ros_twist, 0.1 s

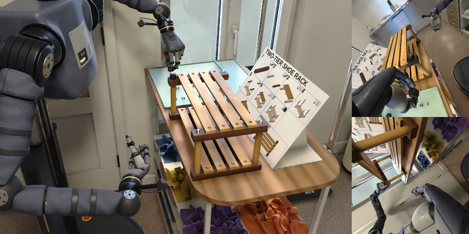R 290 -99 128, -30 77 56, 24 63 -74, 96, tips 15 -12 123, 21 106 124, 4 106 125, -13 107 122, -28 104 102. L 337 370 181, 0 0 -100, -58 81 0, 20, tips 15 -28 124, 24 -62 126, 7 -63 125, -10 -42 56, -22 -42 51. Base. Camera 524 -968 806, -10 83 -55, 99 12 -1

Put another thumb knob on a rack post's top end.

right_twist: {linear: {x: 0.000, y: 0.000, z: 0.000}, angular: {x: 0.00, y: 0.00, z: 0.00}}
right_gripper: {position: 0.096}
right_thumb: {thumb_x: 0.000, thumb_y: 0.000, thumb_z: 0.000}
right_index: {index_x: 0.000, index_y: 0.000, index_z: 0.000}
right_middle: {middle_x: 0.000, middle_y: 0.000, middle_z: 0.000}
right_ring: {ring_x: 0.000, ring_y: 0.000, ring_z: 0.000}
right_little: {little_x: 0.000, little_y: 0.000, little_z: 0.000}
left_twist: {linear: {x: 0.086, y: -0.151, z: 0.142}, angular: {x: 0.02, y: 0.01, z: -0.08}}
left_gripper: {position: 0.005}
left_thumb: {thumb_x: 0.000, thumb_y: 0.000, thumb_z: 0.000}
left_index: {index_x: 0.000, index_y: 0.000, index_z: 0.000}
left_middle: {middle_x: 0.000, middle_y: 0.000, middle_z: 0.000}
left_ring: {ring_x: 0.000, ring_y: 0.000, ring_z: 0.000}
left_little: {little_x: 0.000, little_y: 0.000, little_z: 0.000}
cmd_vel: {linear: {x: 0.000, y: 0.000}, angular: {z: 0.00}}
